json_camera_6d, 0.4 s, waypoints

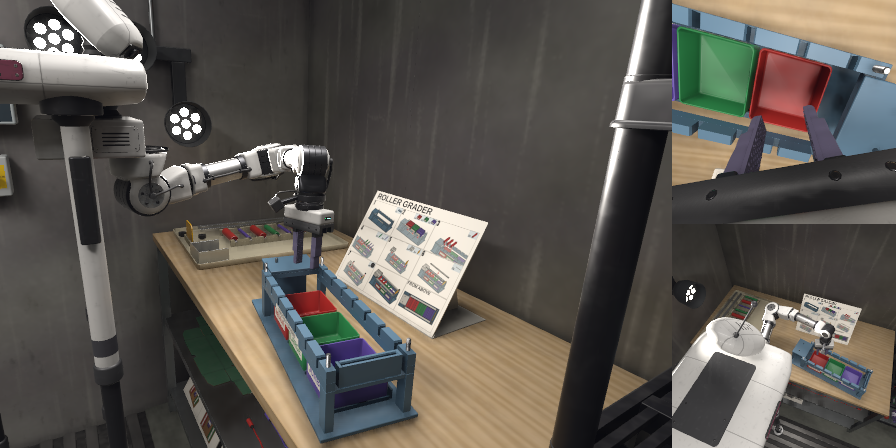R -67 82 968, -7 98 20, -76 -18 63, 41. Base. Camera 516, 4 -96 -27
{"arm": {"position": [-0.067, 0.082, 0.968], "rotation": [-0.647, 0.109, -0.754, -0.759, -0.183, 0.625], "gripper": 0.041}, "base": [0.000, 0.000, 0.000]}

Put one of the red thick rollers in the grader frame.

{"arm": {"position": [-0.116, 0.044, 1.108], "rotation": [-0.445, 0.121, -0.887, -0.892, -0.142, 0.429], "gripper": 0.041}, "base": [0.000, 0.000, 0.000]}
